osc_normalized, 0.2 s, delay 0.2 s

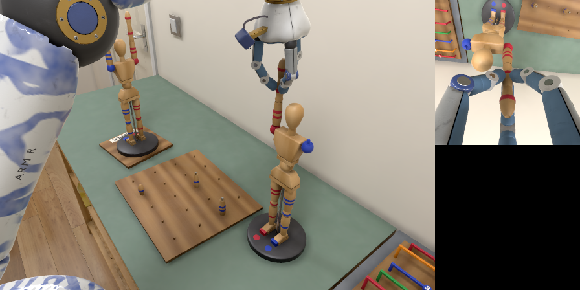R 615 86 394, 14 1 -99, 38 92 7, 8, tips 0 -12 146, 10 6 146, -10 6 146. Base. Camera 204 -283 624, 48 67 -56, 81 -59 -1

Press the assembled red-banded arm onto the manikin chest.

[-0.007, -0.004, -0.072, 0.000, 0.000, 0.000, 0.84, 0.000, 0.000, 0.000, 0.000, 0.000, 0.000, 0.000, 0.000, 0.000, 0.000, 0.000, 0.000]
